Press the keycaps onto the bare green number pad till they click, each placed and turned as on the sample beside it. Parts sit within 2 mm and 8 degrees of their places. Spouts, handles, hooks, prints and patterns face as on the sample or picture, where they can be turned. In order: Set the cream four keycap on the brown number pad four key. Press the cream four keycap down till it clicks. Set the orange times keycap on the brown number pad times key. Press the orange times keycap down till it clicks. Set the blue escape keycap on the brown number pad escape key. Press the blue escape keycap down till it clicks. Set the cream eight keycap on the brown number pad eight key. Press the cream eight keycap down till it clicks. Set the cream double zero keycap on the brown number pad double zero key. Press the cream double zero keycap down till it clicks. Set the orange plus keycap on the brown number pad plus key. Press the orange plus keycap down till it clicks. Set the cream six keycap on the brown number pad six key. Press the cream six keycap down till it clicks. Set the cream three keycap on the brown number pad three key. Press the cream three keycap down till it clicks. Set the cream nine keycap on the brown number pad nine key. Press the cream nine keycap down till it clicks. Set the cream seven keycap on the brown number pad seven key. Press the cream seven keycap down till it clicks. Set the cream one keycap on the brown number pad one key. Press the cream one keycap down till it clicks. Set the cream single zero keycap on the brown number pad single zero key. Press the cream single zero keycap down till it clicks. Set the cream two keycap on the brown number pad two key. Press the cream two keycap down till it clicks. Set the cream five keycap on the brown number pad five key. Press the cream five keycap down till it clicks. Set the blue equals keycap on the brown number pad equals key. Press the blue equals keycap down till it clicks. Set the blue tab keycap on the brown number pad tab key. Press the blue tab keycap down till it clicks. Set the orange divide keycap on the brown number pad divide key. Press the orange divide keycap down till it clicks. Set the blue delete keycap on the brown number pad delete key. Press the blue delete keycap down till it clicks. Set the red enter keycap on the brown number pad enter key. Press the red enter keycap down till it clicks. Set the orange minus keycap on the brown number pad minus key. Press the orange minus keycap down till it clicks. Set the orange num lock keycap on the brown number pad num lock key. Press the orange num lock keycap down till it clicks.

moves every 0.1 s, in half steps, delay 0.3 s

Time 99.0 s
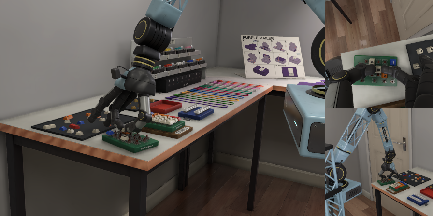C514 R473574488475593472428501569010t500482658i530610668m500515660r470611667e547410501

R500506500502504502500
R500512498504506504500
R500512498502504504500
R500510500
hold
R500504500
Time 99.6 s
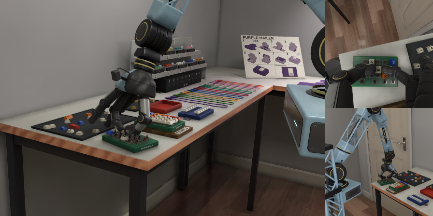C514 R473576488473593475429499571010t500482658i530610668m500515660r470611667e547410502

hold
hold
hold
hold
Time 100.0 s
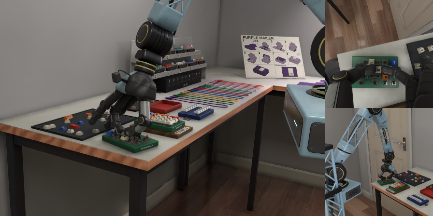C514 R473577488473593475429499571010t500482658i530610668m500515660r470611667e547411504

hold
R500500498
R498500498
hold
Rm500497499
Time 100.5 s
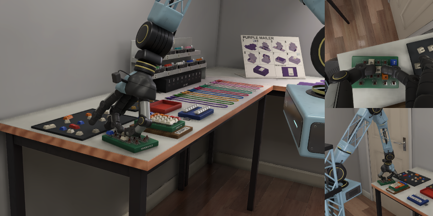C514 R473577488473593475429499571010t500482658i530610668m500515660r470611667e546411504

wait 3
R500496500
R500492500
R502488500
R502488500t500501500m500498499
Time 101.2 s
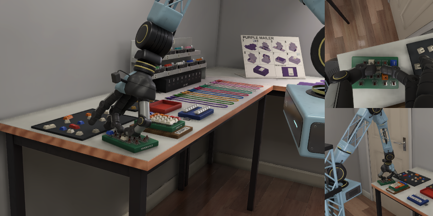C514 R472577488473593474429499571008t500482657i530610668m500514660r470611667e546411503

R504490502t500501500
R504494504t500501500
Rt500501501i500514489m500500501r500514489
Rt500504501m500497502
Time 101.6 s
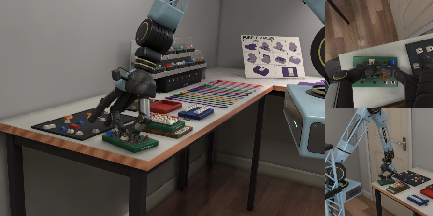C514 R473575488472593475429498571005t500483657i530610668m500512659r470611667e548410502

Rt500505500m500496501r500511492
Rt500505500m500496500
R496502500498500498500t500505500
R494506500t500500499i500500501m500498499r500499501
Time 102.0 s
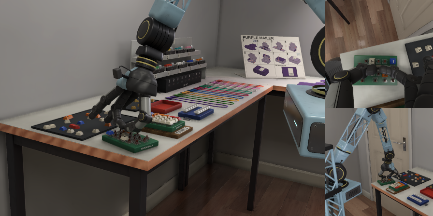C514 R473574488473593474429499571001t500485658i530622659m500510660r470622658e548409502

R496512500t500501499i500498502m500496498r500496503
R500514500i500494505r500495505
R500514500i500493506m500496498r500494505
R500512500i500493506r500492506
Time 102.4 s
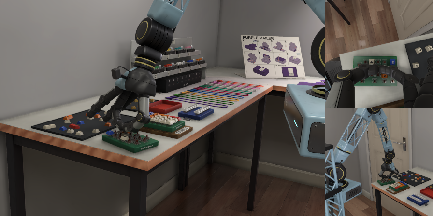C514 R472575488473593474429500571000t500489658i530625657m500509661r470625657e547410502

R500514500i500493505r500494504
R500516500t500503499i500494504m500494497r500494504
R500514500t500504499i500493505m500492497r500492505
Ri500492505m500492497r500492505
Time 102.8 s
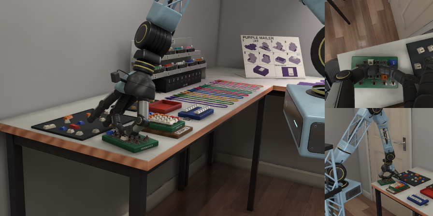C514 R472577488473593474429500571000t500488657i530618663m500507660r470617663e546411504

Ri500492505r500492505
Ri500492505r500492505
R500506502t500503500m500493498r500494503
R498488504500498500500t500499501i500504497m500499500r500504497
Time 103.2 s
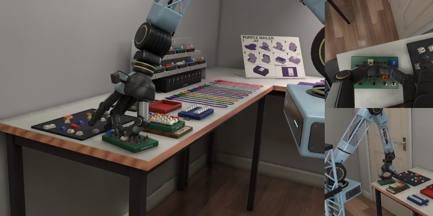C514 R472578488473593474429500571000t500489656i530609669m500507658r470608669e545412504

R489472511500492500500t500493502i500515490m500508501r500516490
R470466524498480500500t500490502i500520486m500512501r500520487
R453474538498470500500t500492501i500515488r500517488
R445488546500464498500i500509492
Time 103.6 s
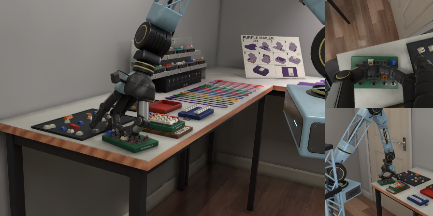C514 R472577488474593474429500570000t500488657i530603673m500507659r470602672e546411503

R443498546500464500500
R443502544500464500500
R443504546500464500500
R445502544500464500500
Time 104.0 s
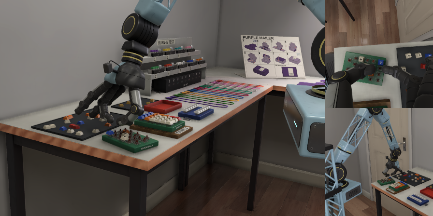C514 R463571496481593468415500553016t500479658i530623658m500519660r470624658e541415504

R445504544500464500500
R445504546500464500500
R443504546500464500500
R443502544500464500500
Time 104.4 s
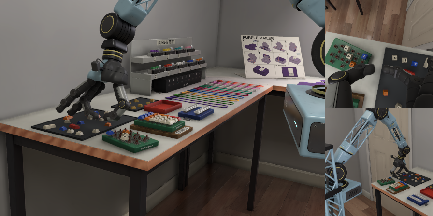C514 R451572505490593464404501529017t500479658i530624657m500519660r470625657e533424510

R443502546500466500500
R445504544500466500500
R445504544500464500500
R445504544500464500500
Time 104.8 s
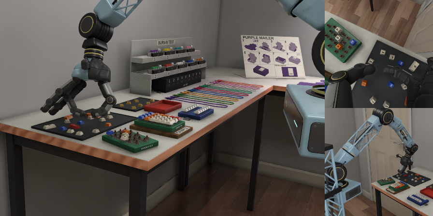C514 R442573514499593462400501507017t500479658i530624657m500519660r470625657e526433514

R445506544502466500500
R453512540502470500500
R462518529500476500500
R477522518500486502500
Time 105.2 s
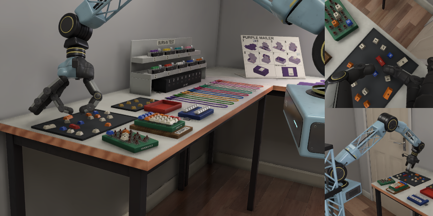C514 R429573524510592463402502478017t500479658i530624657m500519660r470625657e514451518

R491520509500494502500
hold
R500504500
hold
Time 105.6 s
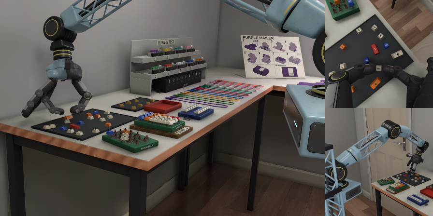C514 R422577530515593465407502464017t500479658i530624657m500519660r470625657e509461520

hold
hold
R502506498502498500500
R502512496
R500522496
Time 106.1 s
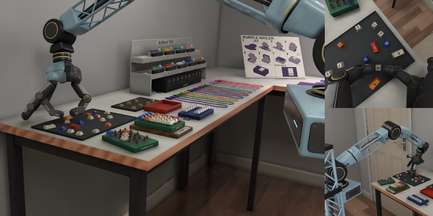C514 R422578530515593465407501464017t500479658i530624657m500519660r470625657e509461520

R500524498
R500520500
R500512498r500500499
hold
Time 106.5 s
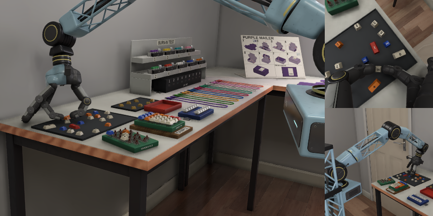C514 R422582529515593466407502463017t500479658i530624657m500519660r470625657e508462519

Rr500498501
R500506500r500500501
Rm500501500r500498503
Rt500501500m500499500
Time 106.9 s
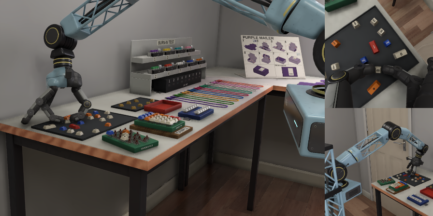C514 R422583529514593466407500463017t500479658i530624657m500519660r470626655e508462520

Rt500505500m500495500
Rr500498502
Rm500495500
Rt500499500m500499500
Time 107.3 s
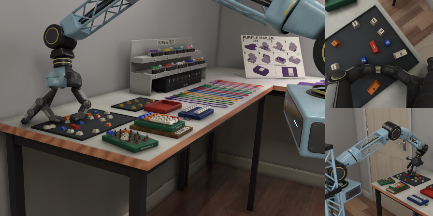C514 R422583529514593466407500463016t500479658i530624657m500518660r470627655e508462520

Rt500500499i500498502m500497498r500496504
Ri500497503r500494506
Rt500502499i500495504r500493507
Ri500494505r500492507
R502512500i500494505
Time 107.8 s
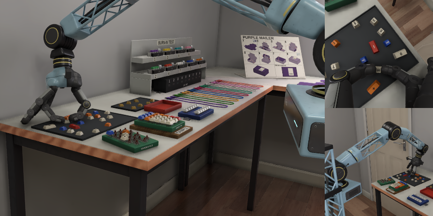C514 R422583529514593466407500463011t500481658i530624657m500515660r470626655e508462520

R504518500
R504524500i500494504m500497499
R504528500
R502528500
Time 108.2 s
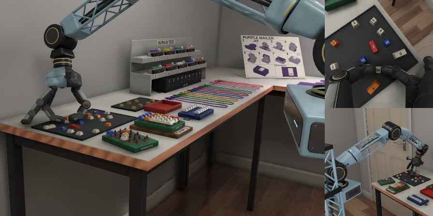C514 R422583529513593466407499463011t500481657i530618662m500515660r470626656e509462520

hold
R504526500
R504522500
R504518500
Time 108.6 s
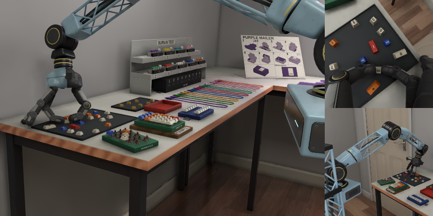C514 R422583529512593467407498463011t500481656i530612666m500516659r470626656e509462520

R504516500
R504512500
R504510500
R504508500
R504504500
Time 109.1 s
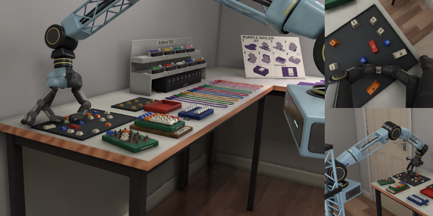C514 R422583529512593466407499463011t500481656i530612666m500516659r470626656e509462520

R504502500
R504500500
R502496500
R502492500
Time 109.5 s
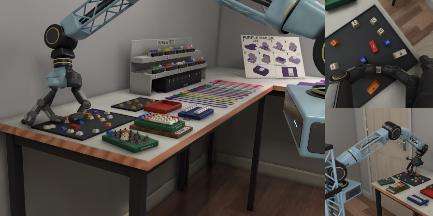C514 R422582529513593466407499463011t500482657i530612666m500515660r470626656e509462520

R502486500i500500501r500493506
R502482500
R500484500r500495504
R500488500
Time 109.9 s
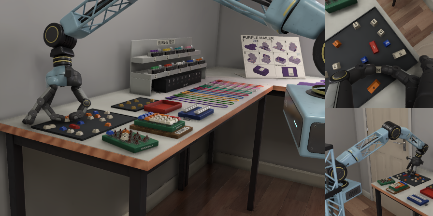C514 R422581529514593466407501463011t500481657i530612666m500515660r470622660e509462520

R500494500500498498500
Ri500501499r500498501
hold
Ri500500499r500498502
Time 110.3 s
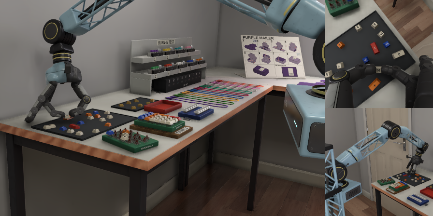C514 R423578529516593466407502462011t500481657i530612667m500515660r470616664e509460519

R502496498i500499501r500497502
R511486491
R525474480500496502500i500499501r500502498
R551474462500490502500
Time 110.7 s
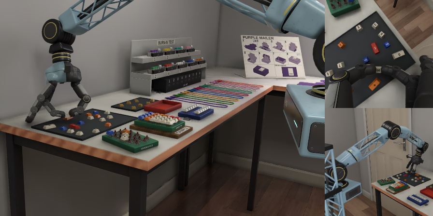C514 R423578529516593466408502462011t500481657i530612667m500515660r470615665e508461519

R576482446498486502500
R590492437498484500500
R592494437498484502500
R589496435498484502500
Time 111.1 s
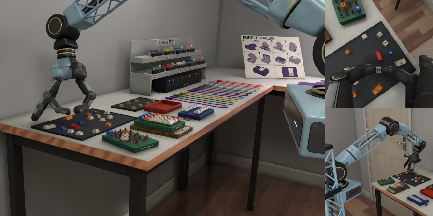C514 R430574524517593467409501458011t500481657i530611668m500515660r470611668e512453518

R590494437498484500500
R589494435498484500500
R589496433498484500500
R591496435498484500500i500499500
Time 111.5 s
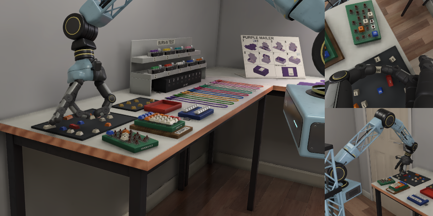C514 R449573511518593468415499448011t500481657i530611668m500515660r470612668e522437514

R590496437498484500500r500505497
R590496437498484500500
R588496437498484500500
R578500446498486500500r500500499
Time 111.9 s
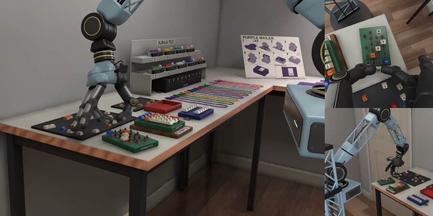C514 R469572496521593470422498437011t500481657i530610668m500515660r470613667e533423508

R565506453498488500500r500497502
R542512469498492500500r500495503
R523514484
R508512495
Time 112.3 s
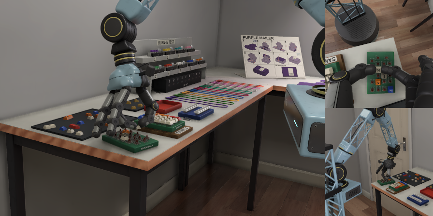C514 R484572485523593472428497431011t500481657i530610668m500515660r470614665e538417504

hold
hold
hold
hold
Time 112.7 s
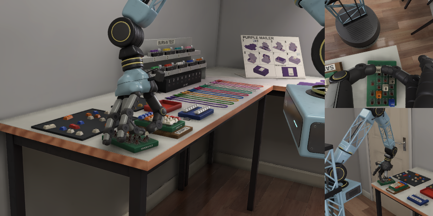C514 R489575482524593472430496429011t500481657i530610668m500515660r470610668e539416504

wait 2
R500504496
R498510494
R498512496500498498500
R500510498
R500508500
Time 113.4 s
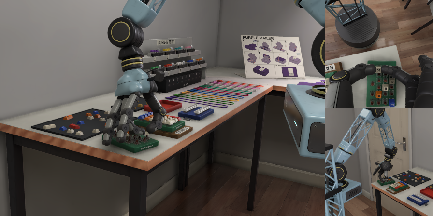C514 R488575482524593471430496429011t500481657i530610668m500515660r470610668e539416504

hold
hold
hold
R502500500
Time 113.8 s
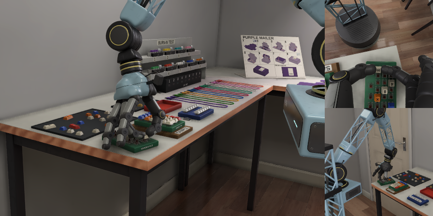C514 R488577481525593472430497428011t500481657i530610668m500515660r470610668e537418504

hold
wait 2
R502502498
R504502498
hold
